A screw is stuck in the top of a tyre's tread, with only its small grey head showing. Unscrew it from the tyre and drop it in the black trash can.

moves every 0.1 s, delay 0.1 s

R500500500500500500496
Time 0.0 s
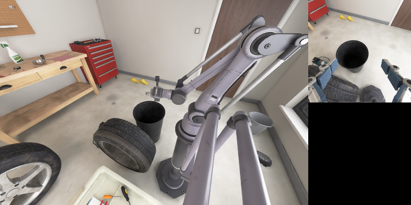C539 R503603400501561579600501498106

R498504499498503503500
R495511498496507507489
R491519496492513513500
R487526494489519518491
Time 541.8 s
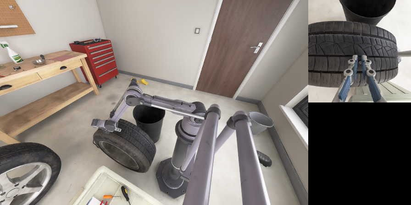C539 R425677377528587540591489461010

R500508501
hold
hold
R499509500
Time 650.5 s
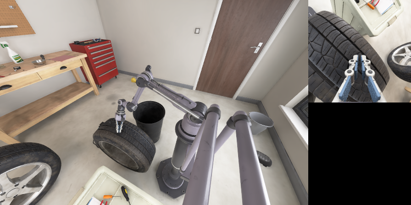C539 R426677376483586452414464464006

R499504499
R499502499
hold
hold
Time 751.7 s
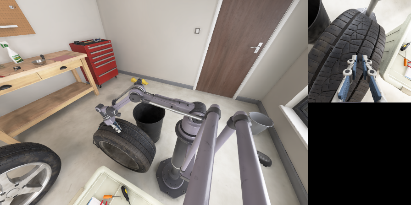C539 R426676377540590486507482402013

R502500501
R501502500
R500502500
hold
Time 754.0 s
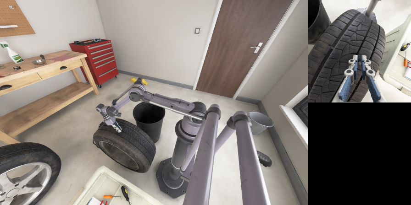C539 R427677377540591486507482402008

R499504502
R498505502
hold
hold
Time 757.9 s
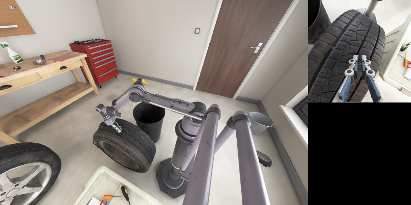C539 R426677377541590486507482402007

R500507501
hold
R500506501
R499501501
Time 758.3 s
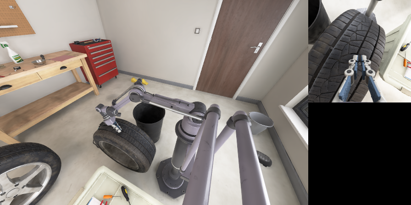C539 R426677377541590486507482402007

R499495501
R499494502
hold
hold
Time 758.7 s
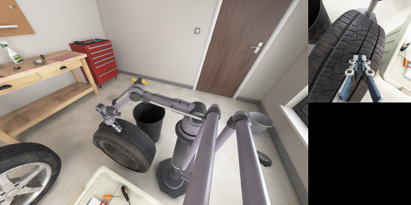C539 R426676377540591487507482402006

hold
R500501499
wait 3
R501500501
hold
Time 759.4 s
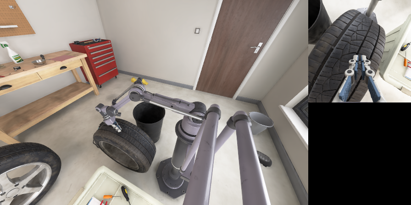C539 R426676377540591487507483402006

hold
R500500499
hold
hold
hold
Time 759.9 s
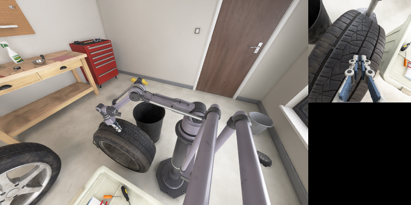C539 R427676377540591487507483402006

R501500501
hold
R500501500
R500501499
hold
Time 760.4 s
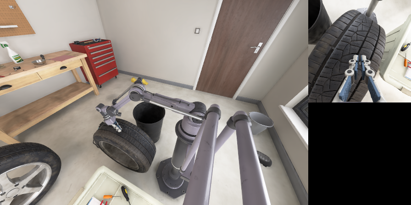C539 R427676377540591487507483402006

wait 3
R500500501
R500500500
hold
R500500499
hold
hold
R499501500
hold
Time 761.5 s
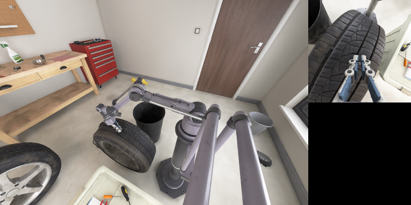C539 R427676377540591487507483402006

R500502500
R500502500
R500503501
R499504501
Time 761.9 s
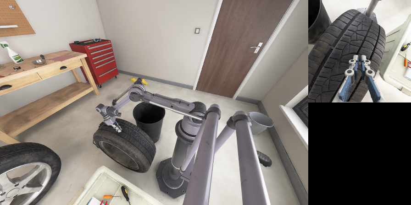C539 R426677377540591487507482402006

R499505501
R498506501
hold
hold
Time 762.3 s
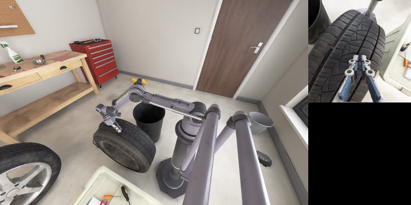C539 R426677377541590486507482402007

hold
hold
R499504500501500501506
R499502500
R499500499
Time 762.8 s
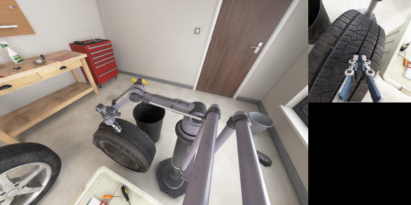C539 R426676377541590486507482402007

R499498499
R500496499
R501496500
R501499501
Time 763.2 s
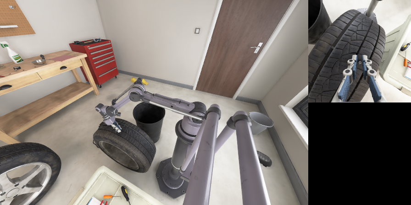C539 R426676377540591487507482402013

R500501501
R500502500
hold
R500500500
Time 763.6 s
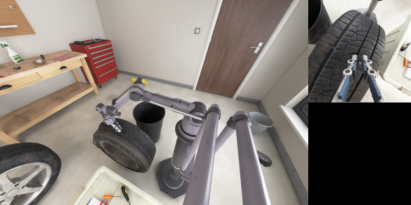C539 R426675377540591487507483402013

hold
R500500500500500500496
hold
hold
hold
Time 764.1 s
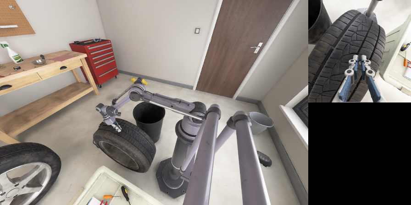C539 R426676377540591487507483402007

hold
R501500501
hold
hold
R500500499
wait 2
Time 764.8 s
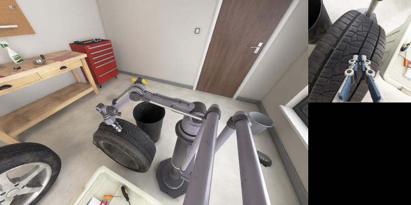C539 R427676377540591487507483402007

hold
hold
R500500501
R500500500
R499500499
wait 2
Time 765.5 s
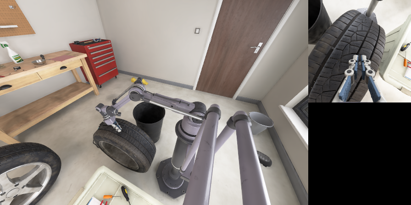C539 R426676377540591487507483402007

hold
R501500501
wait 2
R500501499
hold
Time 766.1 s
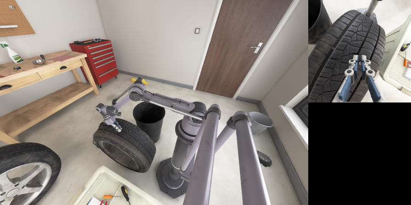C539 R427676377540591487507483402007

hold
hold
R500500501
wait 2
R499500499
hold
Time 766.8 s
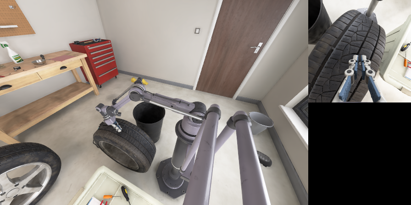C539 R427676377540591487507482402007

hold
hold
R501500501
R501500502
R500500501
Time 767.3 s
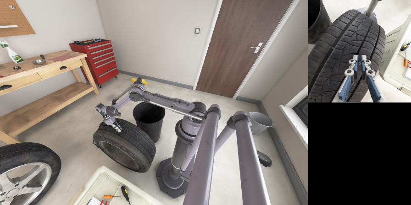C539 R426676377540591487507482402007

R500500499
hold
hold
hold
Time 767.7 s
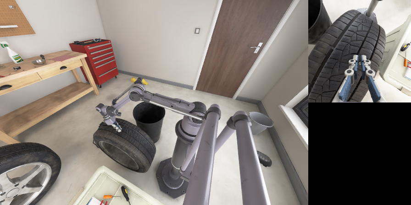C539 R427676377540591487507483402007

R499499500500500500506
R499498500
R500498500
hold
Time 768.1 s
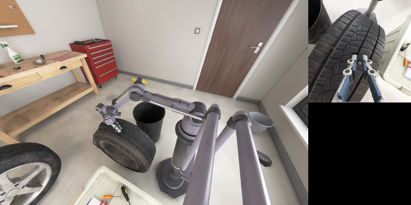C539 R426675377540591487507483402013

hold
R500502500
hold
hold
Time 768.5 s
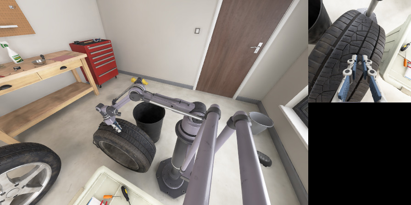C539 R426676377540591487507483402013

hold
R500500500500500500496
hold
hold
hold
